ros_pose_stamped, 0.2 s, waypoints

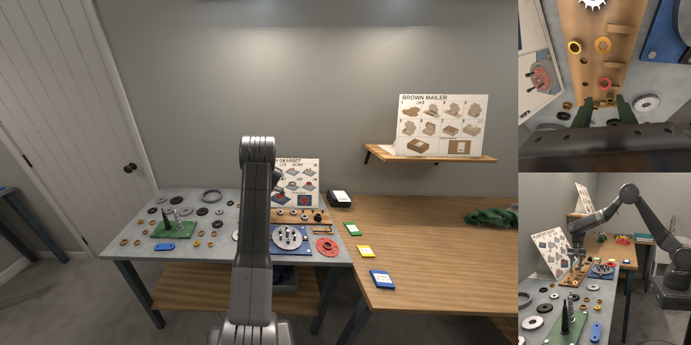R 651 -61 926, 0 39 -92, -100 -5 -2, 40. Base. Camera -77 -9 1553, 87 -8 -49, -9 -100 0
pose: {position: {x: 0.6507, y: -0.0612, z: 0.9262}, orientation: {x: -0.712, y: 0.674, z: 0.136, w: 0.144}}
gripper: {position: 0.0396}
base: {forward: 0.0000, left: 0.0000, turn_left: 0.000}

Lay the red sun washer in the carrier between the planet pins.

pose: {position: {x: 0.6503, y: -0.0615, z: 0.9034}, orientation: {x: -0.735, y: 0.649, z: 0.131, w: 0.145}}
base: {forward: 0.0001, left: 0.0006, turn_left: 0.000}
